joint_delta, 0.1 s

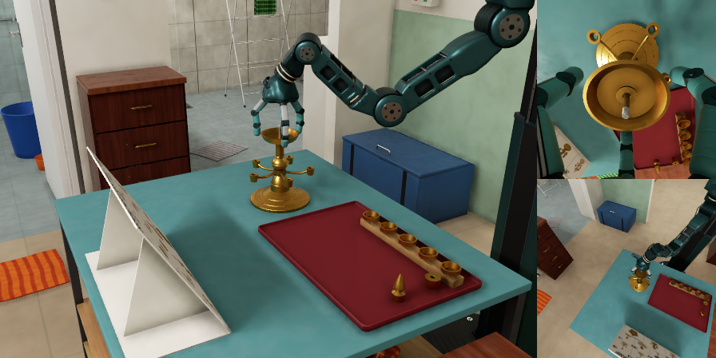R joints 2 47 87 -15 -96 -162, 633 -48 198, 1 1 -100, -89 45 -1, 113, tips 0 -65 152, 57 33 152, -56 32 152. Torso joints 688. Base. Camera 809 1338 677, -9 -91 -40, -99 11 -1

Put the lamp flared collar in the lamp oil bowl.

R499528509498464491496t500506500i497498500m502499500
